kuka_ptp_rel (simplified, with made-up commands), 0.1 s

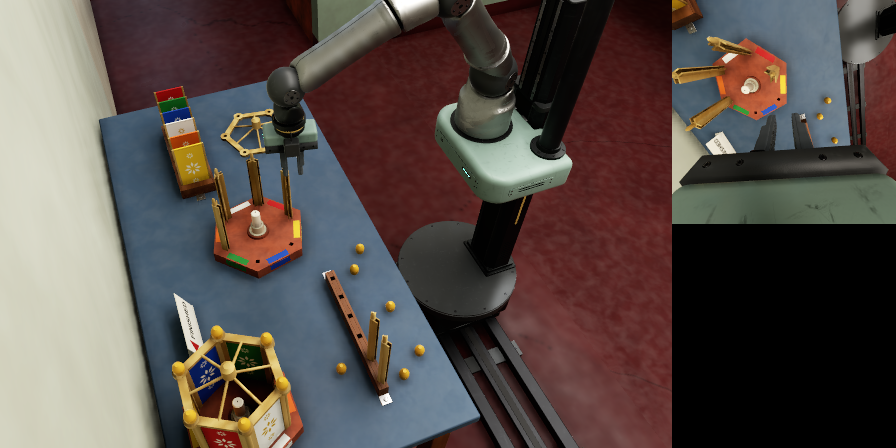R joints -25 33 -22 87 13 63 102, 596 91 254, 0 0 -100, -98 22 0, 22. Torso joints 515. Camera 852 1023 1202, -23 -60 -76, -93 36 0

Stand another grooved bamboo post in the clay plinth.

PTP_REL {A1 -1.88, A2 0.37, A3 0.97, A4 -1.24, A5 -0.51, A6 0.65, A7 0.22}
